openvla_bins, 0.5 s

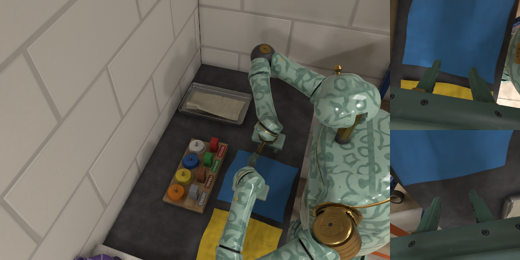R 282 66 1351, 19 36 92, -92 -26 29, 49. L 199 219 1227, 20 31 93, 92 26 -28, 50. Base. Camera 1987, -5 -64 -77

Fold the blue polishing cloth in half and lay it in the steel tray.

129 133 134 128 128 128 114 128 133 134 128 128 128 116 128 128 128
